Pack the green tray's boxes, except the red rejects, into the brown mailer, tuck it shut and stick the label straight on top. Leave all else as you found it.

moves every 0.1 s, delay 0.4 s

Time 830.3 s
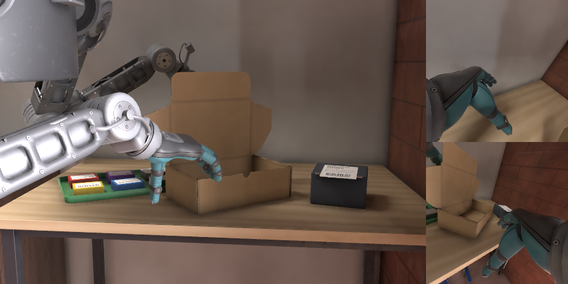C510 R487557451509589544583469546096t515488623i521606624m504606625r487607622e413533342 L505533582563575478471497404096t515512623i521394624m504394625r487393622e389538547

hold
R500499500 L500499500
R500496500e500496500 L500496500e500496500
R500491500e500490500 L500491500e500490500
R500486500e500485500 L500486500e500485499
R500482500e500481500 L500482500e500481500
R500478500e500479500 L500478500e501479501
R500474500e501478500 L500474500e502478502
R500473500e501478500 L500473500e502478503
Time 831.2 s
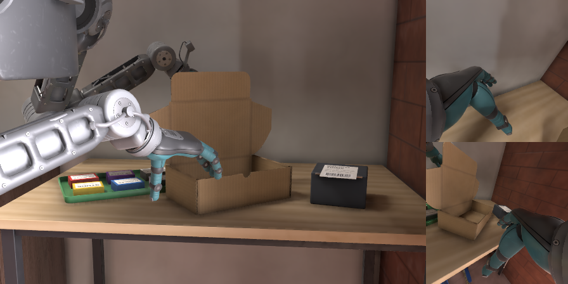C510 R487554451509589544583469546096t515488623i521606624m504606625r487607622e413530342 L505530582563575478471497404096t515512623i521394624m504394625r487393622e389535547

R500475500e501478500 L500475500e501478501
R500478500e500478500 L500478500e500478500
R500479500e500478500 L500479500e500478500
R500478500e500478500 L500478500e500478500
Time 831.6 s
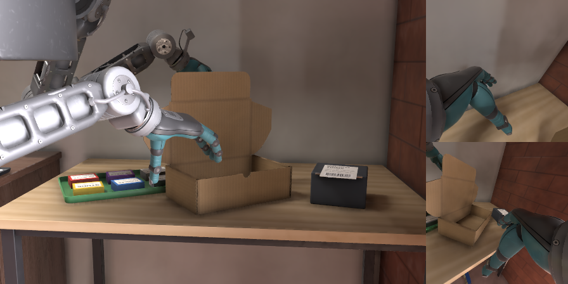C510 R487545451509590544583469546096t515488623i521606624m504606625r487607622e414521342 L505521582563575478471497404096t515512623i521394624m504394625r487393622e389526547

R500477500e500478500 L500477500e500478500
R500478500e500478500 L500478500e500478500
R500478500e500478500 L500478500e500478500
R500479500e500478500 L500479500e500478500
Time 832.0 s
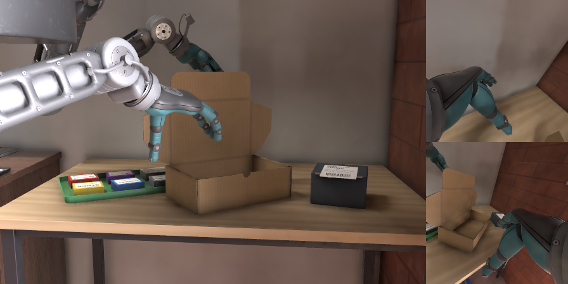C510 R487535451509590544583469546096t515488623i521606624m504606625r487607622e414512342 L505512582563575478471497404096t515512623i521394624m504394625r487393622e389517547

R500479500e500478500 L500479500e500478499
R500478500e500478500 L500478500e500478500
R500478500e500478500 L500478500e500478500
R500478500e500478500 L500477500e500478500
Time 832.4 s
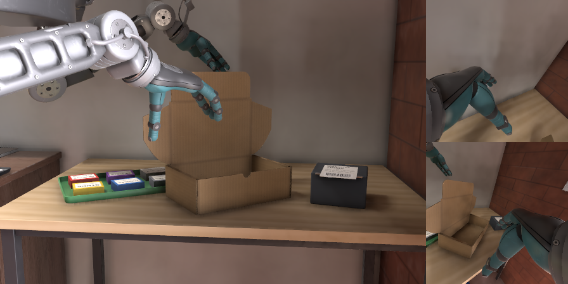C510 R487526451509590544583469546096t515488623i521606624m504606625r487607622e414503342 L505502582563575478471497404096t515512623i521394624m504394625r487393622e389508547

R500479500e500478500 L500479500e500478499
R500478500e500478500 L500478500e500478500
R500478500e500478500 L500478500e500478500
R500478500e500478500 L500478500e500478500
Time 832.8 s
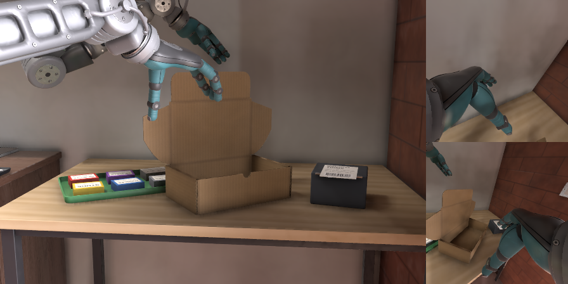C510 R487517451509590544583469546096t515488623i521606624m504606625r487607622e414494342 L505493582563575478471497404096t515512623i521394624m504394625r487393622e389499547

R500478500e500478500 L500479500e500478500
R500478500e500479500 L500478500e500478500
R500479500e500479500 L500479500e500478500
R500479500e500479500 L500478500e500479500
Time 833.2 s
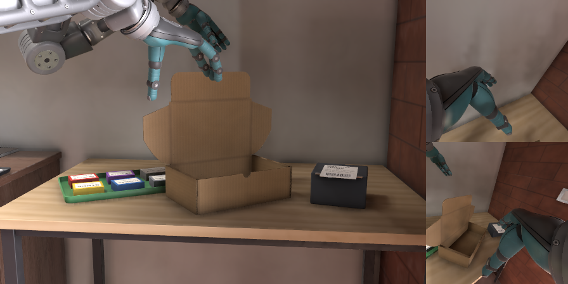C510 R487508451509590544583469546096t515488623i521606624m504606625r487607622e414485342 L505484582563575478471497404096t515512623i521394624m504394625r487393622e389490547

R500479500e500479500 L500479500e500479500
R500479500e500479500 L500479500e500479499
R500481500e499479500 L500481500e499479499
R500484500e498479500 L500484500e498479498
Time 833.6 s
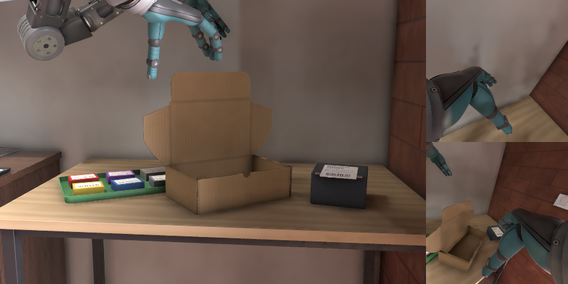C510 R487499451509590544583469546096t515488623i521606624m504606625r487607622e414477342 L505476582563575478471497404096t515512623i521394624m504394625r487393622e389481547

R500488500e498482500 L500488500e498481497
R500492500e499489500 L500492500e499489498
Re500496500 Le500496499
hold
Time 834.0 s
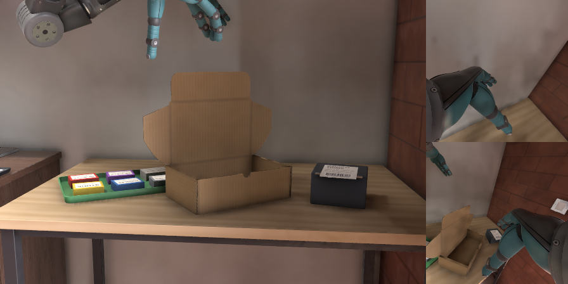C510 R487491451509590544583469546096t515488623i521606624m504606625r487607622e413468342 L505467582563575478471497404096t515512623i521394624m504394625r487393622e389473547

hold
L501500500
L504499497500502499500
L510499492501505498500
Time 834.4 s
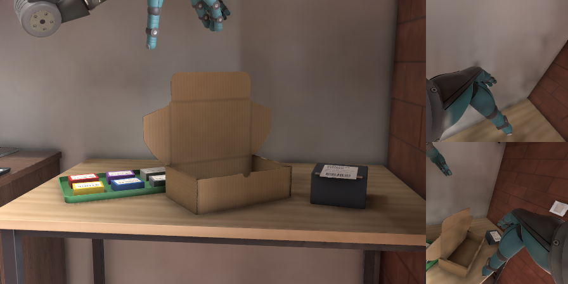C510 R487489451509590544583469546096t515488623i521606624m504606625r487607622e413465342 L505465582563575478471497404096t515512623i521394624m504394625r487393622e389470546

L518498485503509497500
L527497478504514496500
L534496469505518494500e516504510
L539495461506522492500e520505510
L543493452508525490500e523505511
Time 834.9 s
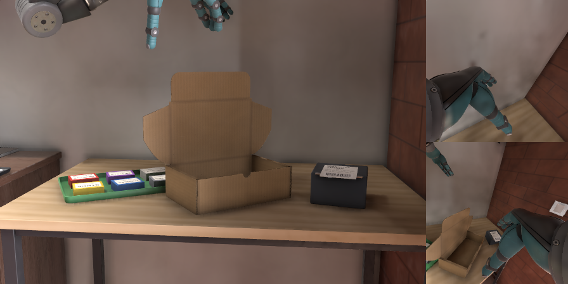C510 R487489451509590544583469546096t515488623i521606624m504606625r487607622e413465342 L509465579563574476465499406096t515512623i521394624m504394625r487393622e390470548

L544491444510527488500e525502515
L543490437511528486500e527501516
L540490431512529484500e529500518
L536489427513530482500e531498518
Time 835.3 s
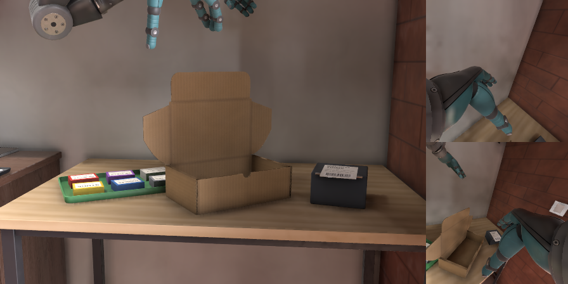C510 R487489451509590544583469546096t515488623i521606624m504606625r487607622e413465342 L524462563561570464439512421096t515512623i521394624m504394625r487393622e398472552

L529491425514529481500e532496519
L522493425514528479500e533494520
L515497427514526479500e532492520
L510500432514523478500e532488520
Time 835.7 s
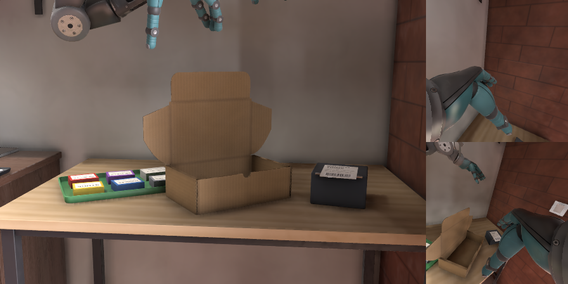C510 R487489451509590544583469546096t515488623i521606624m504606625r487607622e413465342 L541458535558565451419538455096t515512623i521394624m504394625r487393622e410472559

L504505439513521478500e531485520
L499510447513518479500e529484521
L496514456512515480500e527483520
L494517465512512481500
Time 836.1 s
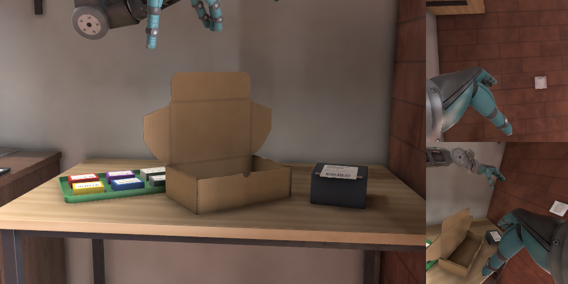C510 R487489451509590544583469546096t515488623i521606624m504606625r487607622e413465342 L548456506557559444426567495096t515512623i521394624m504394625r487393622e423469567

L493521476511509482500
L492522485511507483500e520479518
L493522492510505485500e518479517
L494521498509503487500e515480514
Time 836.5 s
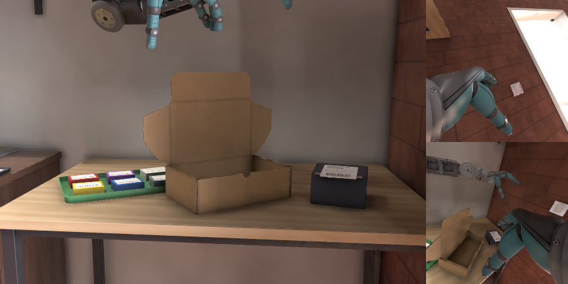C510 R487489451509590544583469546096t515488623i521606624m504606625r487607622e413465342 L547461487561553441449583523096t515512623i521394624m504394625r487393622e434463574

L495520503508501488500e512483511
L496518506508500490500e509485510
L497515507507500492500e507488508
L497511507505500494500e505490506
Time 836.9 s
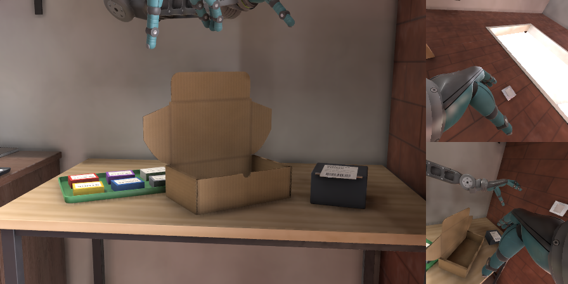C510 R487489451509589544583469546096t515488623i521606624m504606625r487607622e413465342 L545470483568547444470588538096t515512623i521394624m504394625r487393622e441455580

L498508506503500495500e504493504
L499505504502499497500e502496503
Le501498501
hold
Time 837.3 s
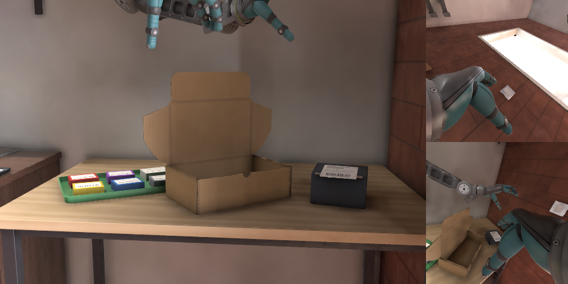C510 R487489451509590544583469546096t515488623i521606624m504606625r487607622e413465342 L543476486574543449482586547096t515512623i521394624m504394625r487393622e444450583

hold
hold
hold
B502500504
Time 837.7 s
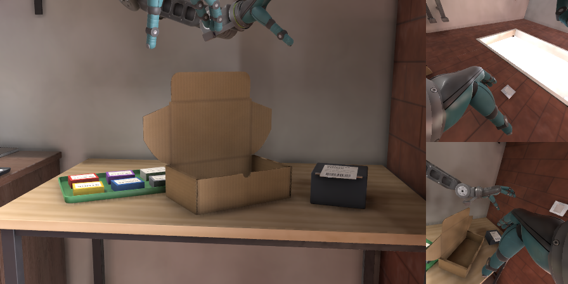C510 R487489451509589544583469546096t515488623i521606624m504606625r487607622e413465342 L543477486575542450483586548096t515512623i521394624m504394625r487393622e444449584

B506500512
B510500523
B515500533
B520499542
B525498550
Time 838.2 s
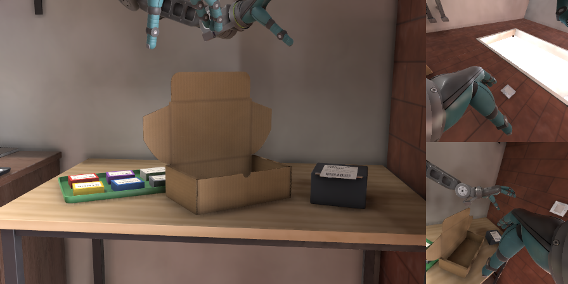C510 R487489452509590544582469547096t515488623i521606624m504606625r487607622e416465342 L544477488576543451482586548096t515512623i521394624m504394625r487393622e443449584

B529498558
B532496566
B535494572
R500500499 B538491577
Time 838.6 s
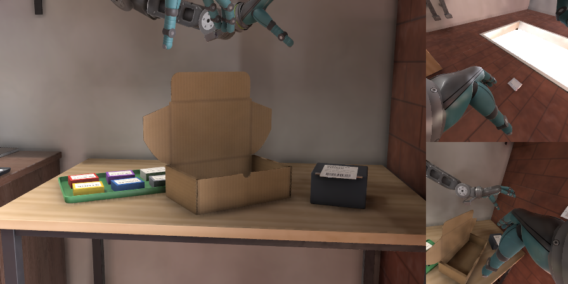C510 R495489459504590544577469556096t515488623i521606624m504606625r487607622e436465343 L547477502581543459477586545096t515512623i521394624m504394625r487393622e437449586

B541489581
B542486585
B542483587
B541480587
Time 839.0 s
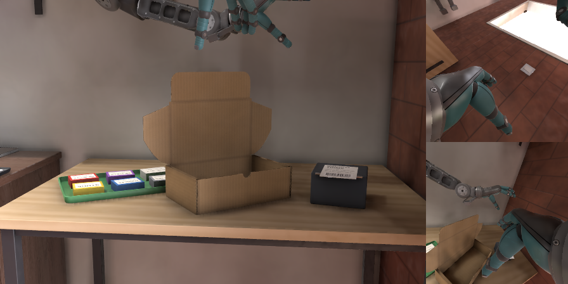C510 R507489473495590544564469570096t515488623i521606624m504606625r487607622e472465347 L550477525587543476469586540096t515512623i521394624m504394625r487393622e425449586

B540478586
B537476585
B534475582
B530475578
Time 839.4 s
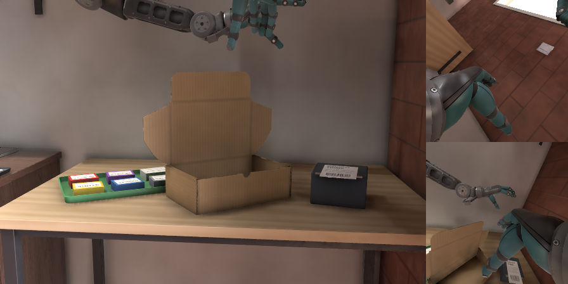C510 R519489489484590542545469584096t515488623i521606624m504606625r487607622e516465358 L548477549590543498460586531096t515512623i521394624m504394625r487393622e412449578

B527475572
B523477566
B519479559
B515481551
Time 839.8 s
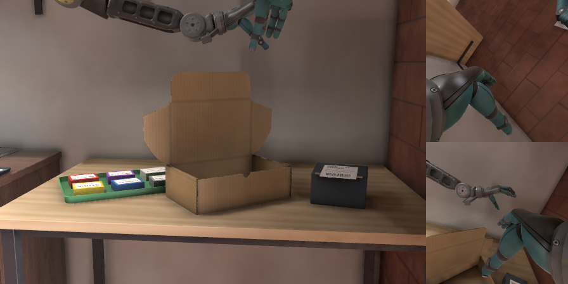C510 R527489502475590537524469592096t515488623i521606624m504606625r487607622e554465374 L541477568588543519454586521096t515512623i521394624m504394625r487393622e402449564

B511483542
B508487533
B506491523
B504495513
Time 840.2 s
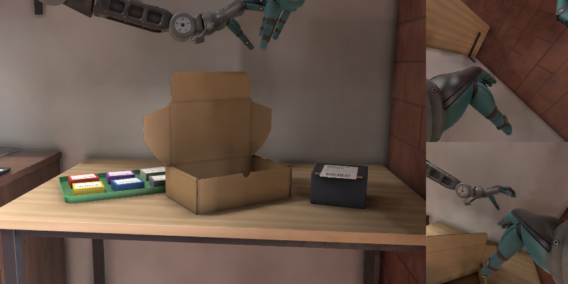C510 R529489510469590532508469595096t515488623i521606624m504606625r487607622e578465389 L532477577584543534451586513096t515512623i521394624m504394625r487393622e396449550

hold
hold
hold
hold
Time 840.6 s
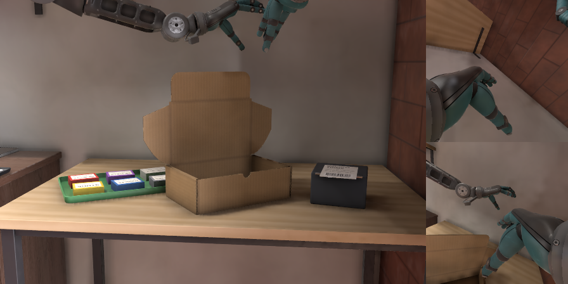C510 R530489513467590530501469595096t515488623i521606624m504606625r487607622e587465395 L528477580581543540450586509096t515512623i521394624m504394625r487393622e394449543

hold
hold
Li501500500r500507501
Li502500500m501500500r500533498
Lm502500500r502561474
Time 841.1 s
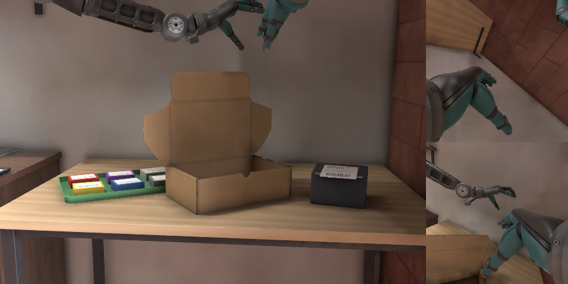C510 R530489513467590530501469595096t515488623i521606624m504606625r487607622e587465395 L528477580581543540450586509096t515512623i521394624m504394625r487393622e394449543

Li502500500r502555453
Lr505530450
Lr502507473
hold
Lr500500495
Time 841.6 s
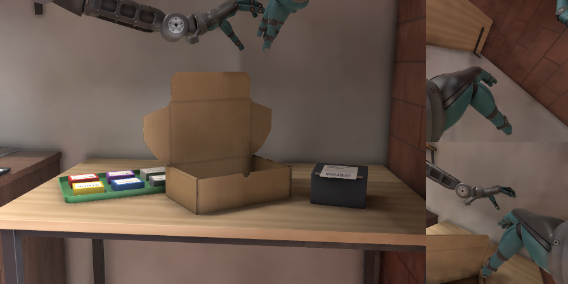C510 R530489513467590530501469595096t515488623i521606624m504606625r487607622e587465395 L528477580581543540450586509096t515512623i523394624m506394625r489453597e394449543

hold
Ri501500500r500494501
Ri502500500m501500500r500467498
Rm502500500r502438474
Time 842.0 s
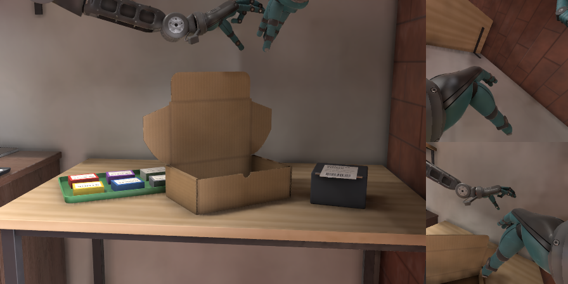C510 R530489513467590530501469595096t515488623i521606624m504606625r487607622e587465395 L528477580581543540450586509096t515512623i524395624m506394625r490460570e394449543

Ri502500500m502500500r502445453
Rr504471450
Rr501493473
hold
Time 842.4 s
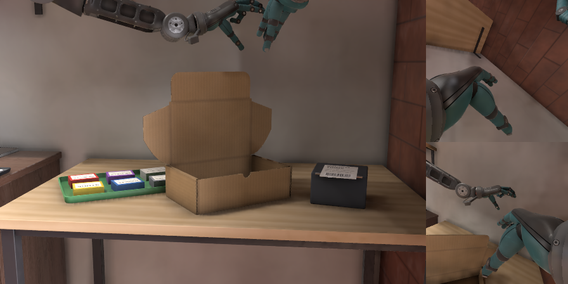C510 R530489513467590530501469595096t515488623i522605624m504606625r487584622e587465395 L528477580581543540450586509096t515512623i524395624m506394625r490460566e394449543

Rr500500495
Rt500510501i500486501m500489500 L497504497501501502500t500490501i500514501m500511500
Rt500512501i500485501m500488500 L492513491503503505500t500488501i500515501m500512500
Rt500513501i500487500m500488500 L486525484505505508500t500487501i500512500m500512500
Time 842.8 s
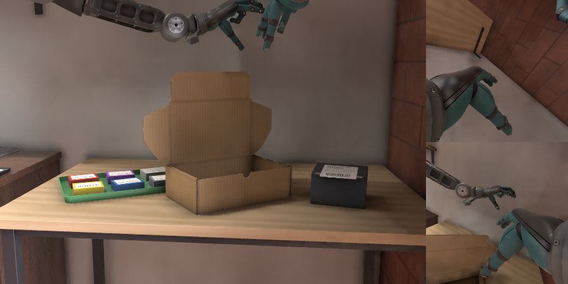C510 R530489513467590530501469595096t515488623i524605624m506606625r490540570e587465395 L528477580581543540450586509096t515512623i524395624m506394625r490460566e394449543

Rt500512500i500489500m500488500 L481534478506508511500t500495500m500505500
Rt500513500i500488500m500488500 L478540474507509514500t500495500m500505500
Rt500512500i500488500m500488500 L477541473508509515500t500492500i500504500
Rt500511500i500488500m500488500 L477542471508510515500t500498500i500501500
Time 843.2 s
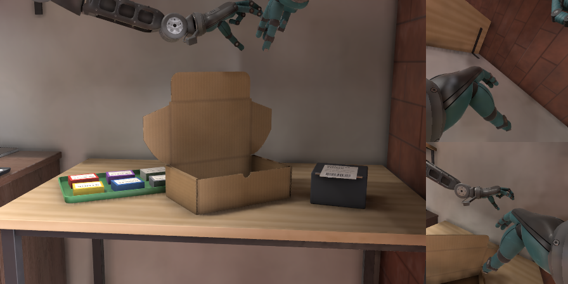C510 R530489513467589530501469595081t515498624i524592626m506596625r490541566e587465395 L525480578580545539447584513081t515502624i524408626m506404625r490460566e392447543

Rt500510500i500493500m500488500 L476541472509510514500
Rt500510500i500495500m500490500 L474541474509510513500t500502500i500498500
Rt500504500i500496500m500495500 L472541473509511512500
Rt500503500i500497500m500497500 L470540474510512512500
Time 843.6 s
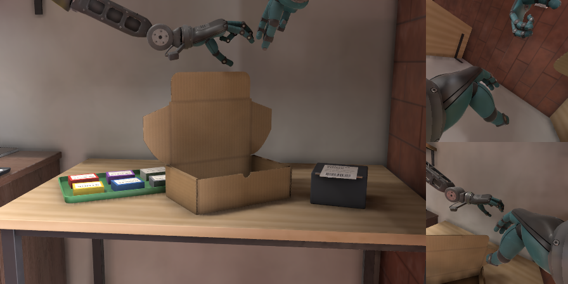C510 R530489513467590530501469595049t515514624i524576626m506580625r490541566e587465395 L515499565574557535433568531067t515494624i524412625m506410625r490460566e388441544

L469538476510512511500
Rt501511498i499494499m500494498r500500498 L467538476510512509500
Rt500503499i500498499m500498499r500499500 L465537477511513508500
Rt500499500i500501500m500501500r500500501 L462537477511514507500
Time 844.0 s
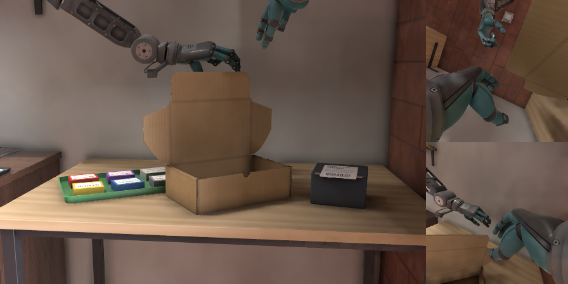C510 R530489513467590530501469595033t515522624i524570626m506570625r490541566e587465395 L504516554569565533429550549070t515496624i524411625m506410625r490460566e386438544

Rt499496501r500500501 L462535479511515506500
L462535479511515506500
L462535479512514506500
L462536478512514506500
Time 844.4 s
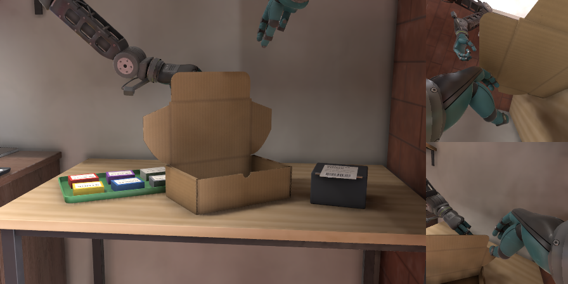C510 R530489513467590530501469595026t515527624i524567625m506567624r490540566e587465395 L490532545567568531435533568070t515496624i524411625m506410625r490460566e385437543

L462536477512514506500
L465533480511513506500e502506498
L470527483508511506500
L480518490506508504500
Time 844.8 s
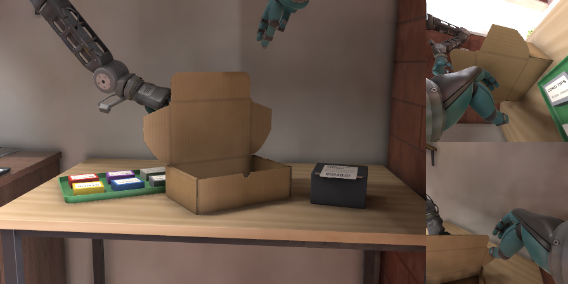C510 R530489513467590530501469595030t515524624i524569625m506569625r490540566e587465395 L474546536567568529448515584070t515496624i524411625m506410625r490460566e384439541

L490509495
hold
hold
hold
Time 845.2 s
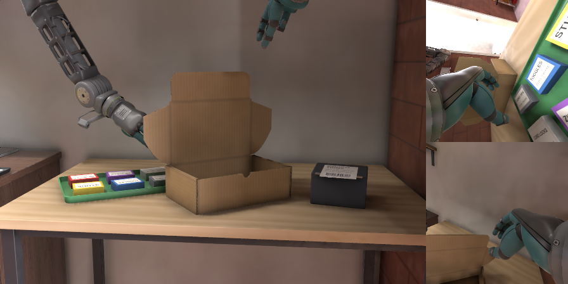C510 R530489513467590530501469595030t515524624i524569625m506569625r490540566e587465395 L463557529567569527461502592070t515496624i524411625m506410625r490460566e385441540

hold
L508508502
L516516505500501500500
L522523506
L521526506
